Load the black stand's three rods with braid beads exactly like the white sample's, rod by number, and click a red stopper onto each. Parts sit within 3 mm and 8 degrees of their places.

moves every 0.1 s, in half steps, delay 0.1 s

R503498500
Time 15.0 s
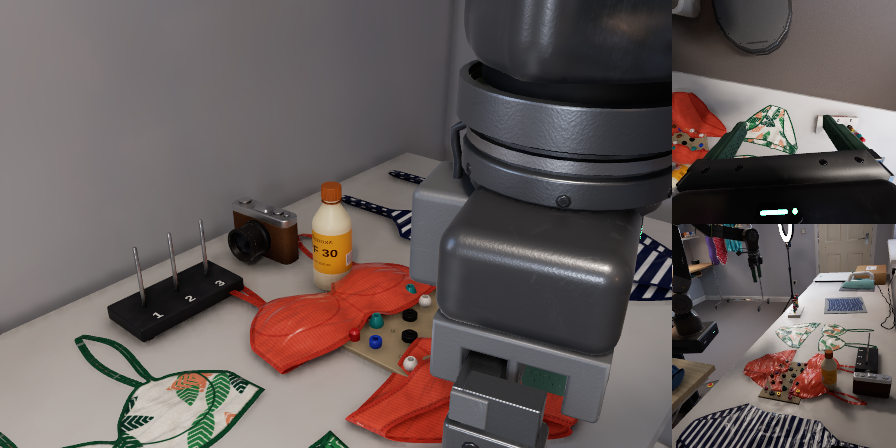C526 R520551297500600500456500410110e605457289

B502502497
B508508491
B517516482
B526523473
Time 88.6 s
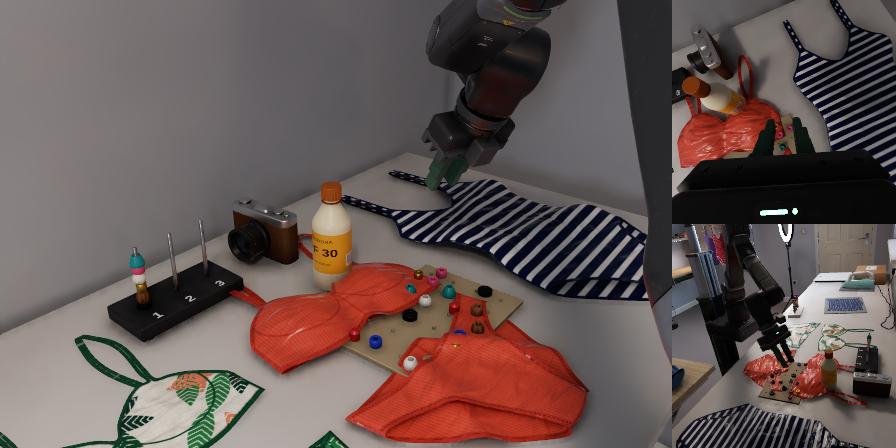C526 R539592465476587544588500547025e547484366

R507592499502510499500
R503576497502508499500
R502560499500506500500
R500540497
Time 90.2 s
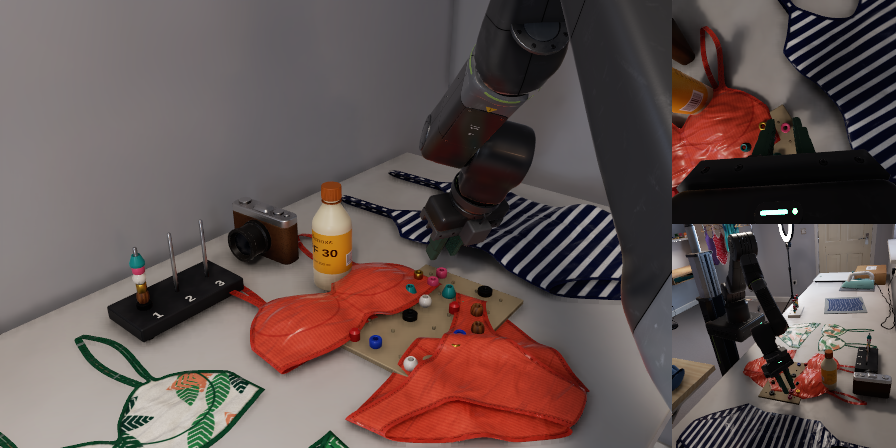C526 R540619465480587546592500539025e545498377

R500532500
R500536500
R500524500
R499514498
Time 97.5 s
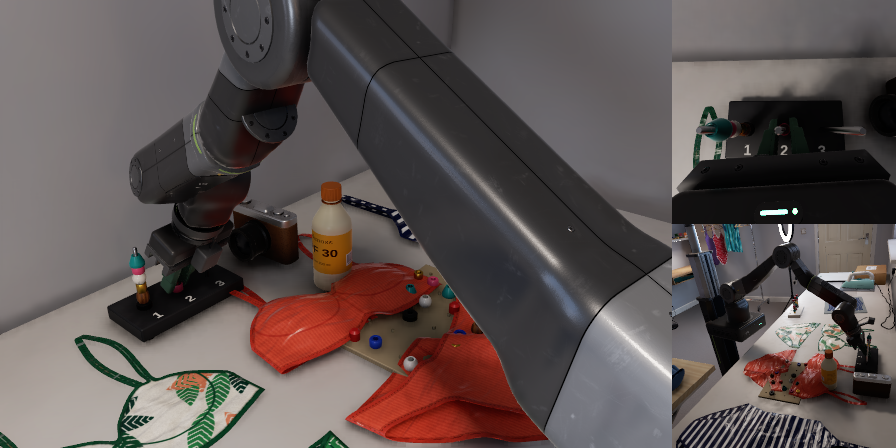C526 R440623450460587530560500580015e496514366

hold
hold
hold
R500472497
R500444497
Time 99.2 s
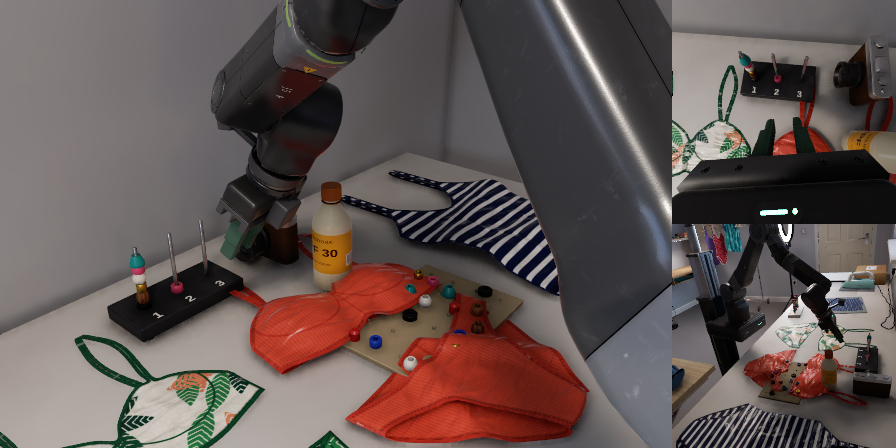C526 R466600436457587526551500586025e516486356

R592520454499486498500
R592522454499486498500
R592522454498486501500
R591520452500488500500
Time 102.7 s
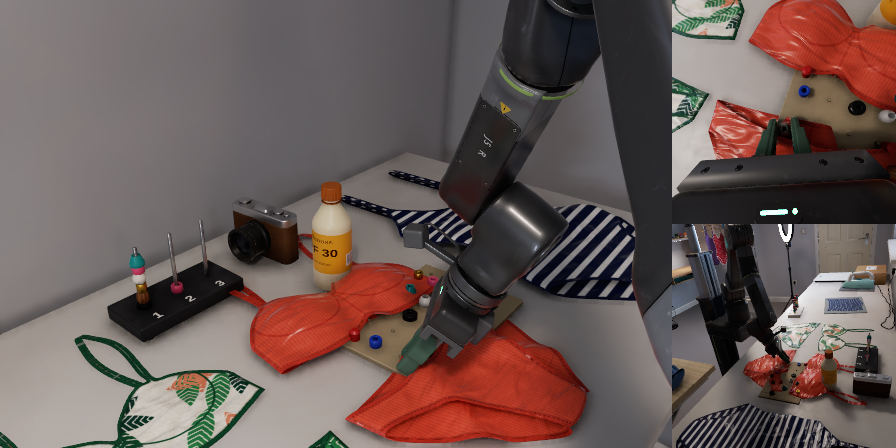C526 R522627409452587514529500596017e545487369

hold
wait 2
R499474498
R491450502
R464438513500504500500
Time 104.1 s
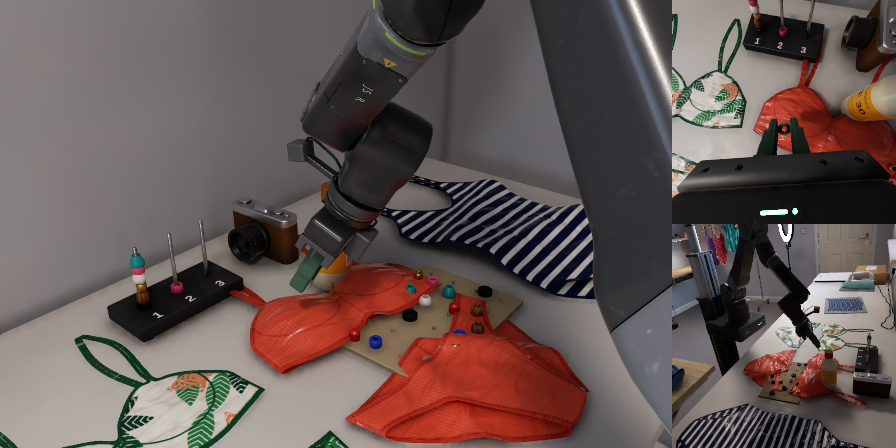C526 R486606426454587520540500592016e527482357

R405468546501512502500
R405468546500510500500
R405470546500510500500
R407474542501508502500
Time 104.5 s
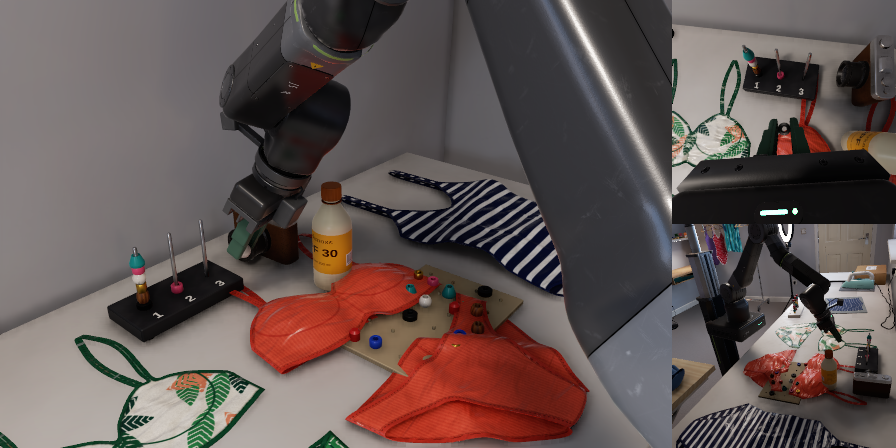C526 R468600435456587523547500588016e517486357

R412480540501508502500
R425486536503506500500
R440492529503504500500
R461496519
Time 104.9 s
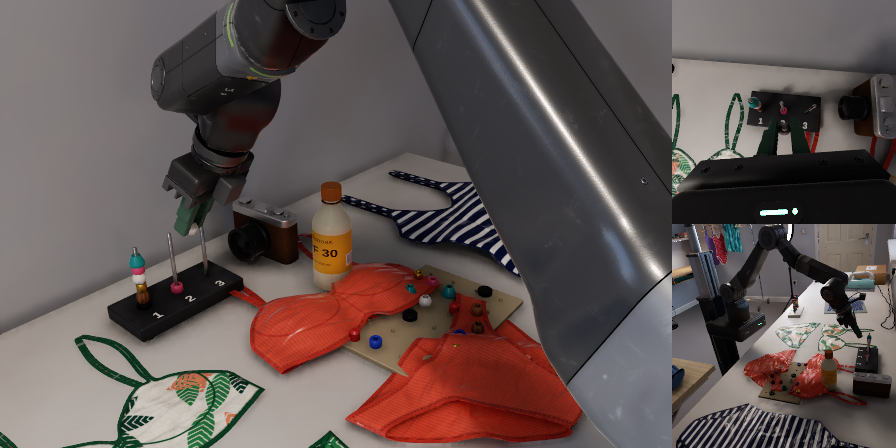C526 R448596445458587526552500586016e508494359

R477498510
R490498504
hold
hold
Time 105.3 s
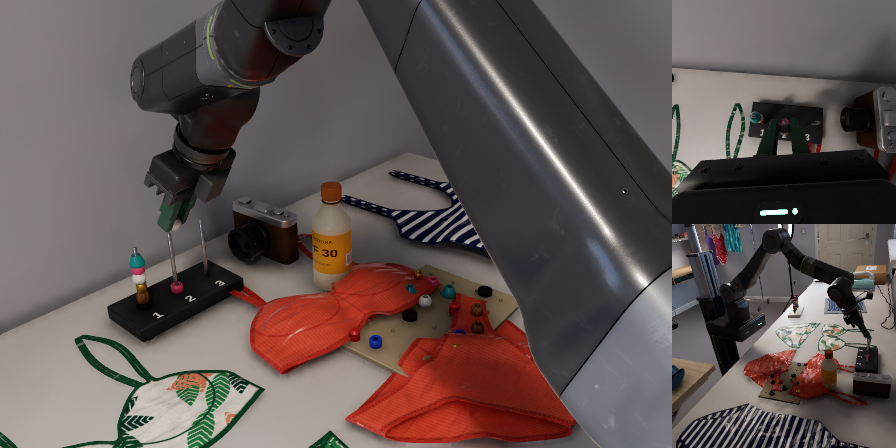C526 R443596447458587526552500585016e504498360

hold
hold
hold
R503498500
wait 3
R488500505
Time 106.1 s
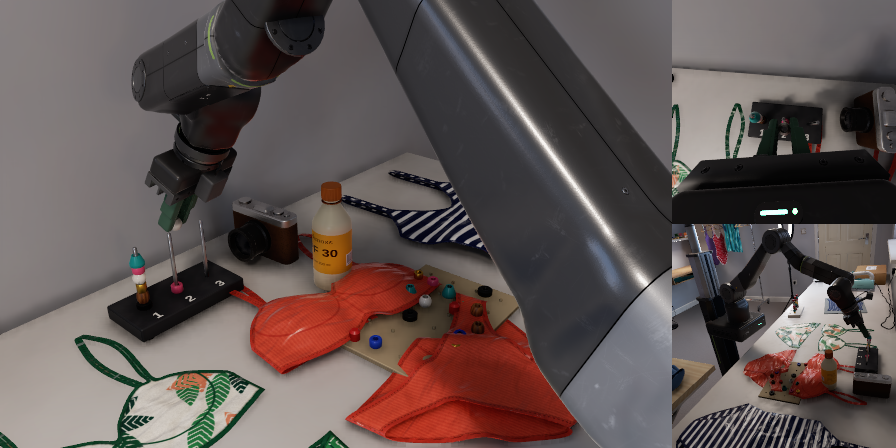C526 R443596448457587526552500585016e504498360

R478504511
R481508509
R494508502
R500508500
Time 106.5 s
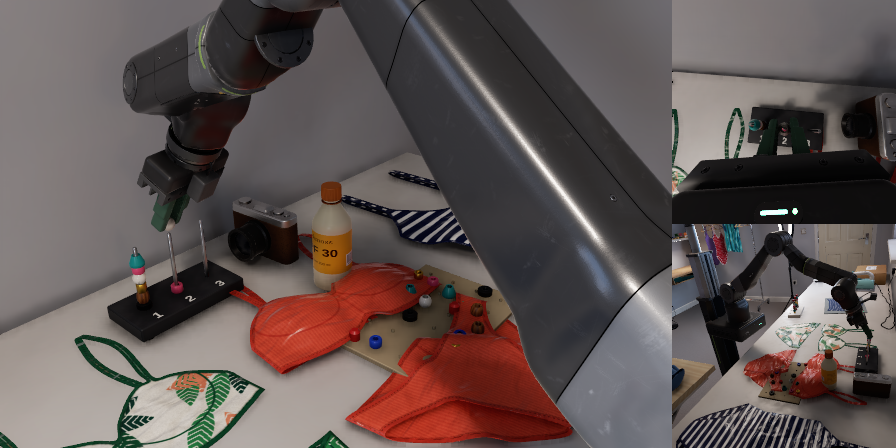C526 R440597449458587526552500585016e502501361

R502512499
R500518497
R500524497
R502536499
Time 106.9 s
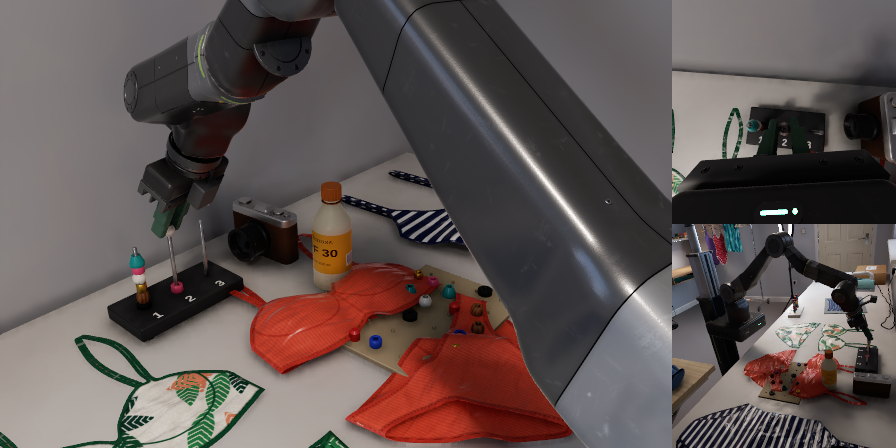C526 R440600450457587526552500585016e502503362

R502548499
R502558499
R502560499
R502550499
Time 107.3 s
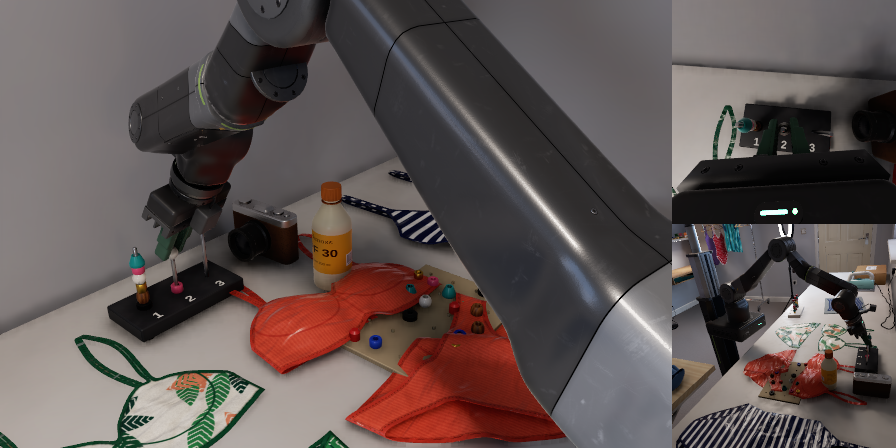C526 R440609450457587526552500585016e500508364

R500534497
R500518497
R502510499500502500510
hold
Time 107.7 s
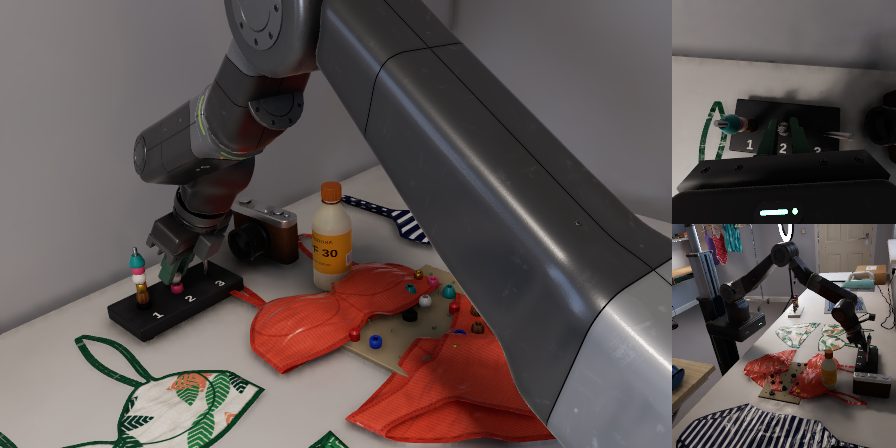C526 R439619449457587527552500585016e498513366

hold
hold
hold
hold
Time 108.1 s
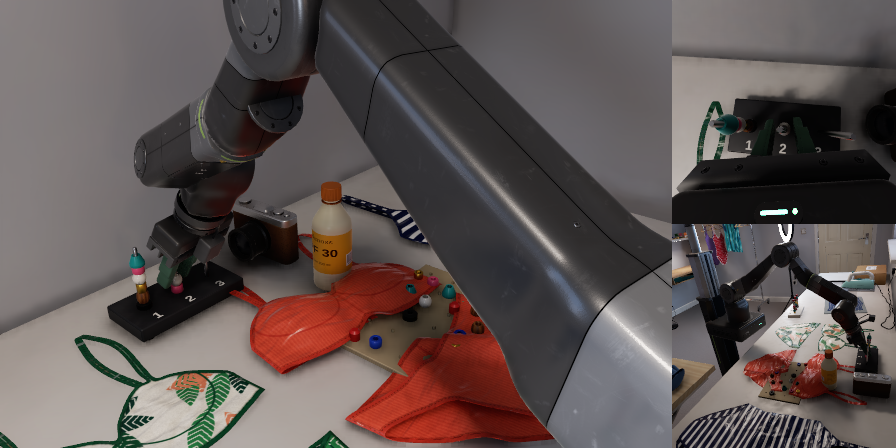C526 R440620450458587527553500585026e498513367

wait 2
R500470497
R500440497
R502414499
R504408499
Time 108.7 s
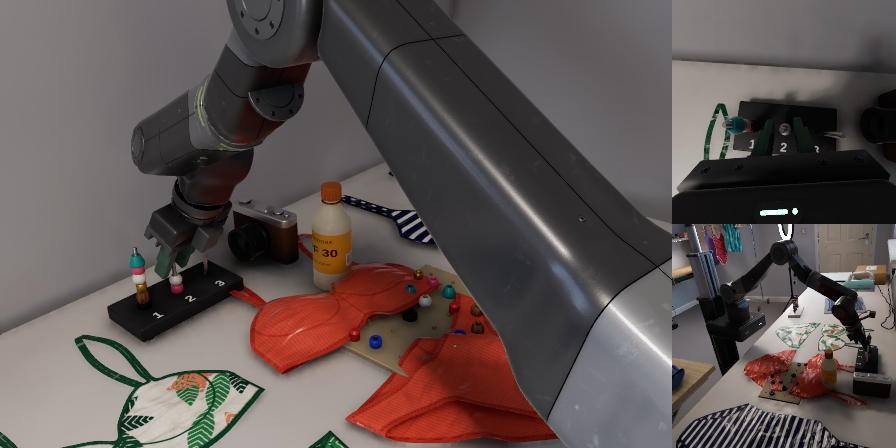C526 R439613449458586527553500585026e499509365

R516416497500498500500
R536438492
R567468489498496501500
R593494485500496500503
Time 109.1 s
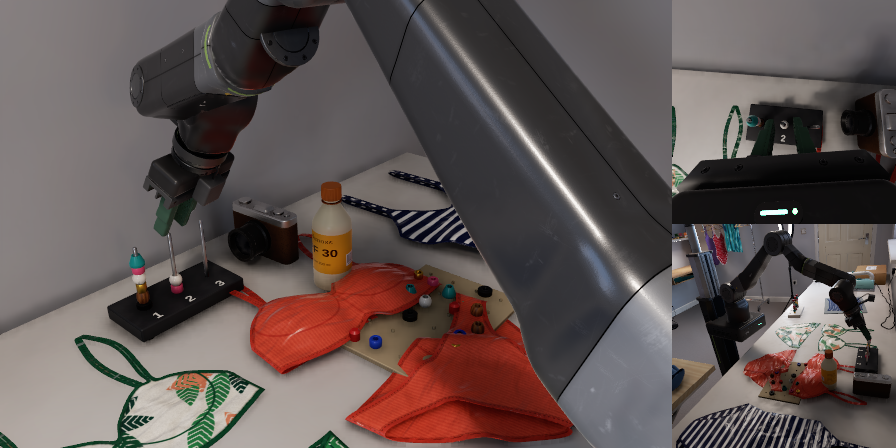C526 R443597449457586527552500585026e504499361

R605508483500494500500
R608512480499494498500
R609514482499494498500
R609516482500494500500
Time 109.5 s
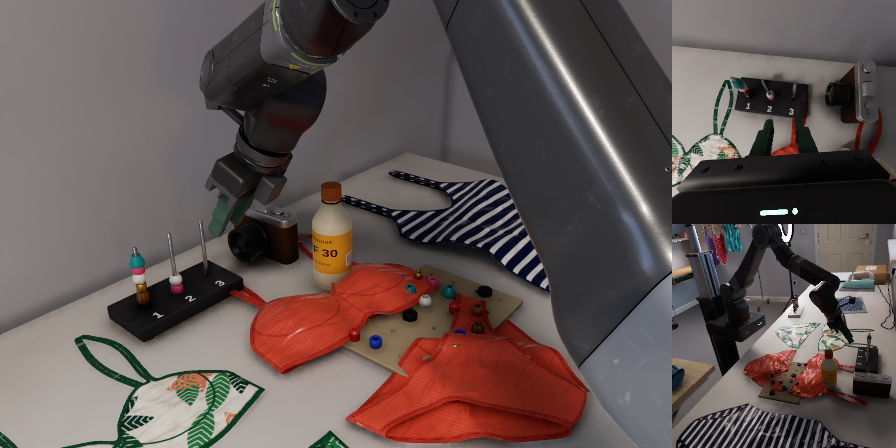C526 R461597446456586525549500587029e516490360

R607516483500492500500
R606514481500492500500
R608514480499494498500
R608514480499494498500
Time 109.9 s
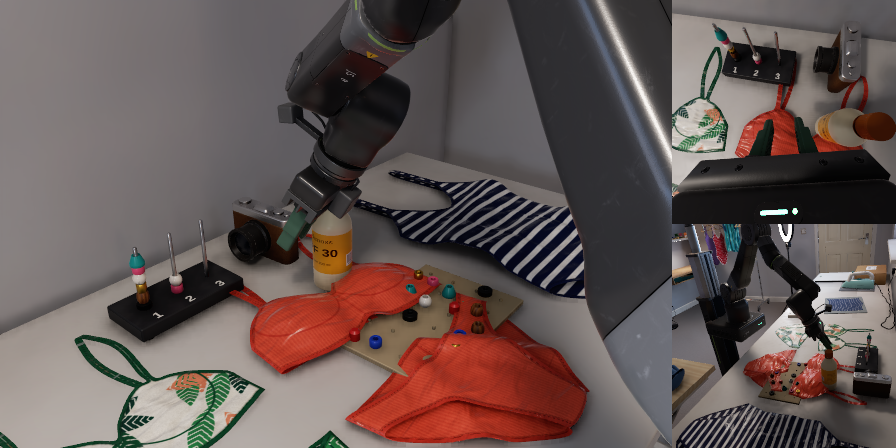C526 R487601442455586523544500590029e528486362

R606516481500494500500
R605520483500494500500
R596530482499494498500
R582544484499494498500
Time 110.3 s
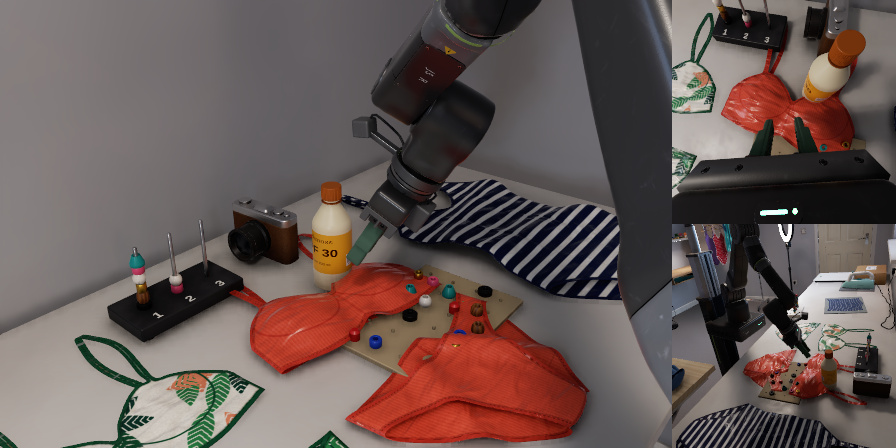C526 R510605438454586521540500592029e540484364

R556552488500496500500
R533552492
R514538495
R505524496
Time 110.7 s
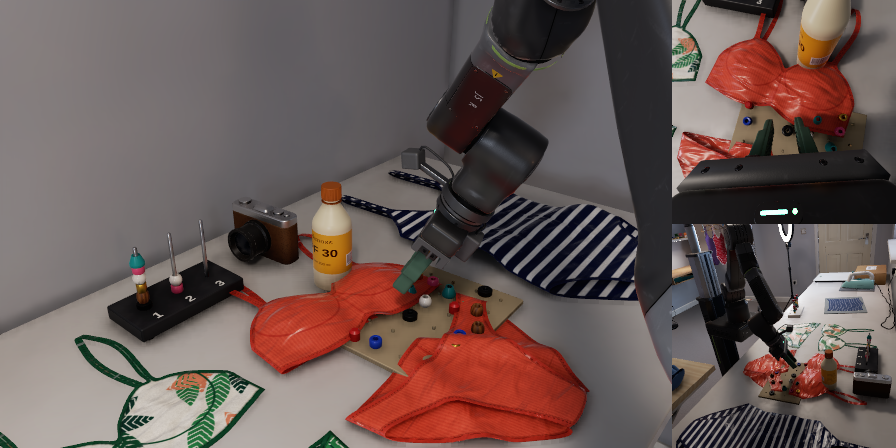C526 R523615436453586519537500593029e547488370

R500510497
hold
R499498498
hold
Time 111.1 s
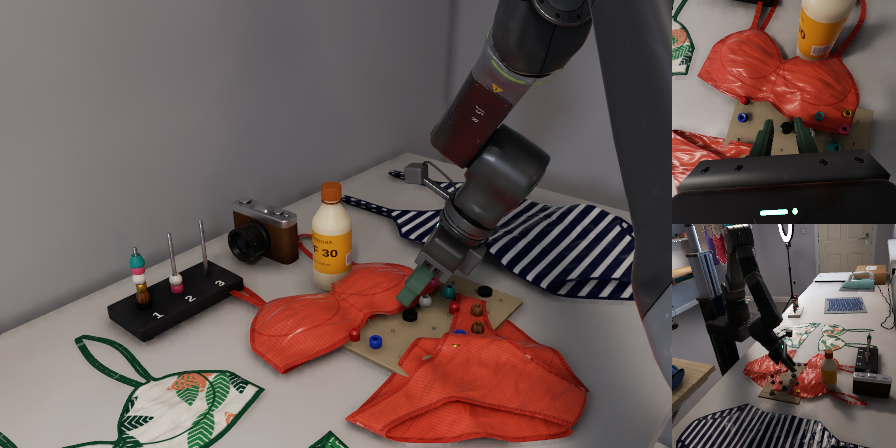C526 R524619436453587519538500593029e547490372

hold
hold
hold
R497498497
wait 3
R503516500
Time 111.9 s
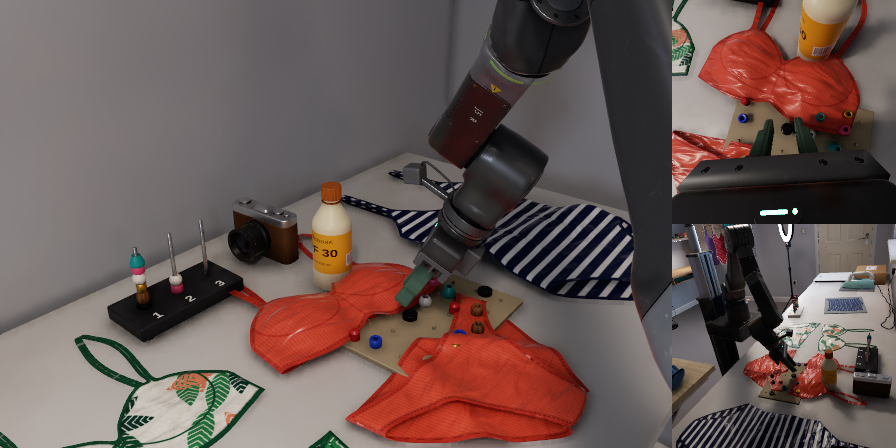C526 R524619436454587519538500593029e546490372

R503534500
R503536500
R500526497
R500516497
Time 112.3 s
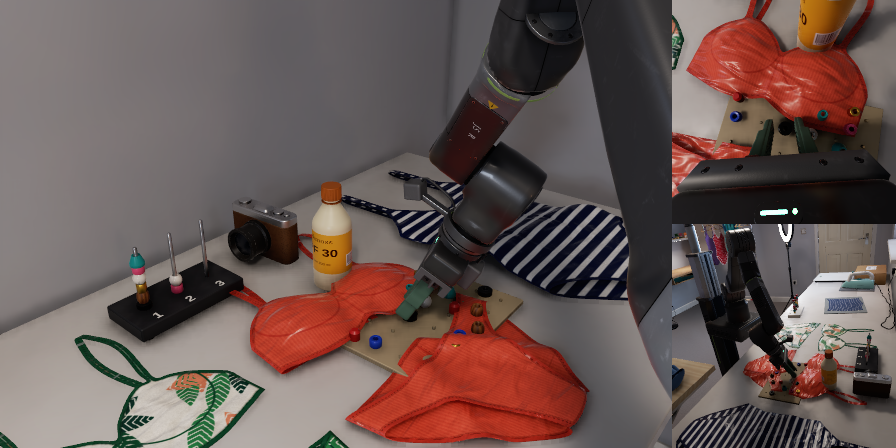C526 R524625436454587519538500593029e546494375

R499510498
hold
hold
R500498497500498500471
R500498497
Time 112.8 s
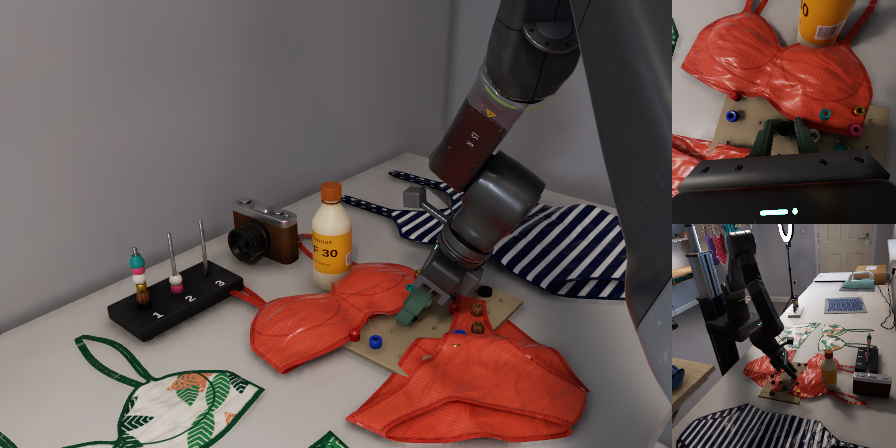C526 R524627436454587519538500593029e546496376

hold
hold
hold
hold
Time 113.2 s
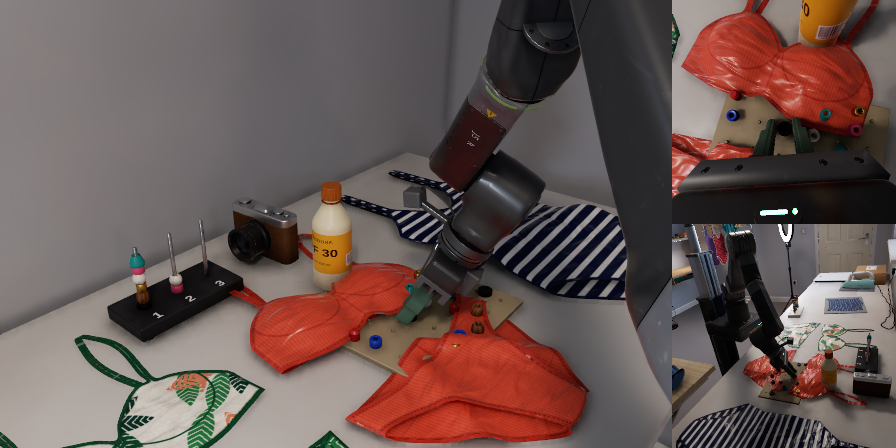C526 R524627436453587518537500593019e546496376

hold
hold
R499470498
R494442500
R476422500
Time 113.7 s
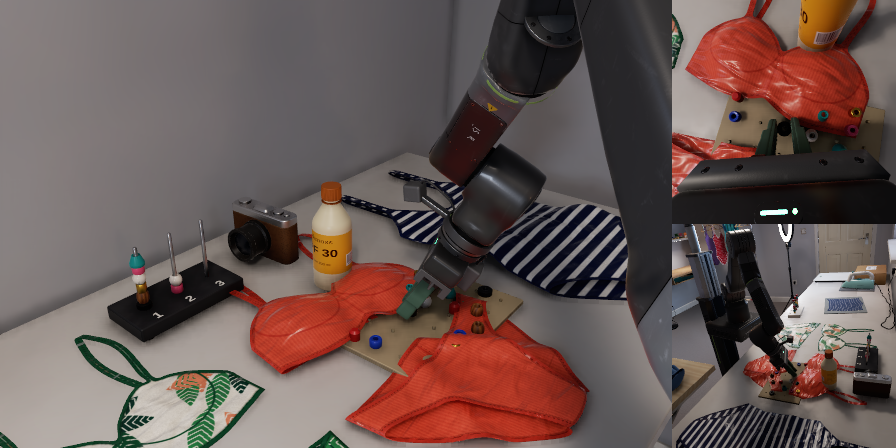C526 R524623437453587518537500593019e546495375

R453418504
R427430508
R409450511
R399466512
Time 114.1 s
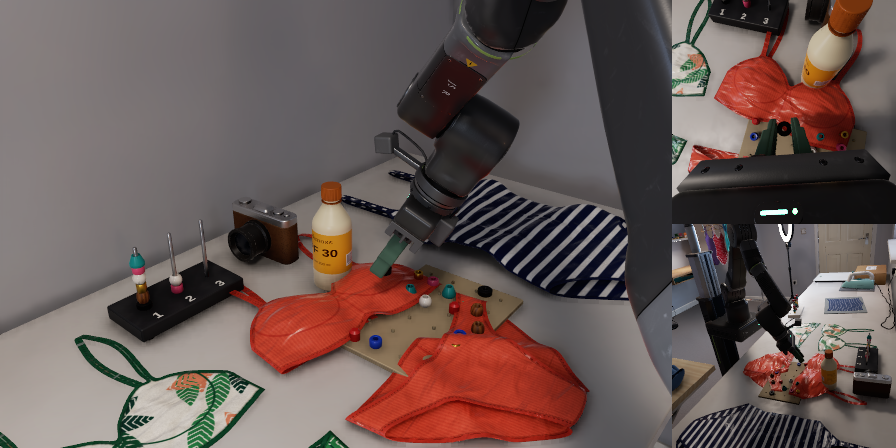C526 R512608438454587518537500593019e542486367

R396474512
R396476512
R396478514
R394478513
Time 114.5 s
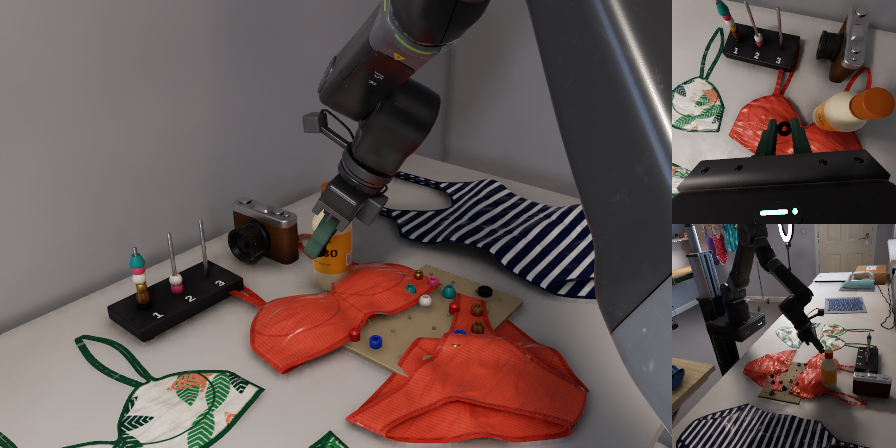C526 R490603441454587518537500593019e530487364

R394478513
R396476512
R397478513
R400482513
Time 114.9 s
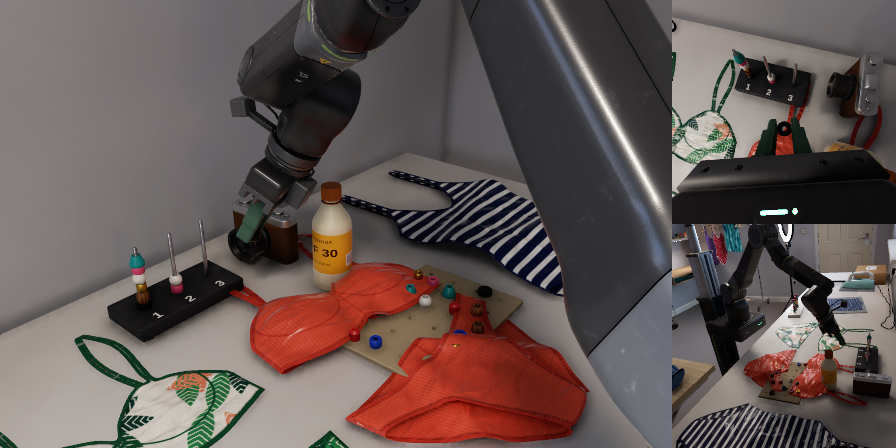C526 R467598444454587518537500593019e519491363

R406486511
R422492508
R439496506
R460496506
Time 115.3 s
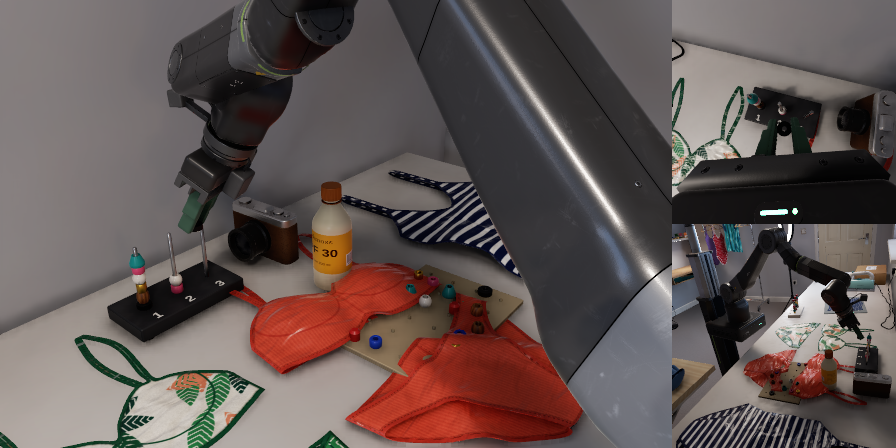C526 R450596447454587518537500593019e509497363

R476498503
R489498499
hold
hold
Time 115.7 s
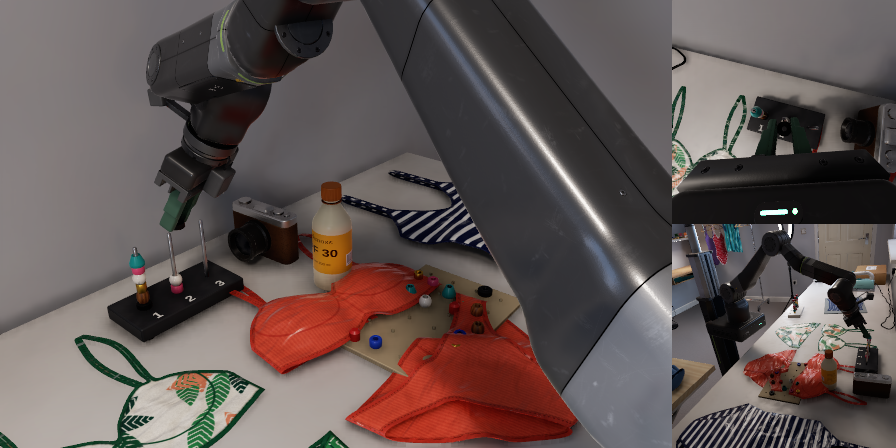C526 R443596448453587518537500593019e506500363

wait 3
R503500500
hold
R502498499
hold
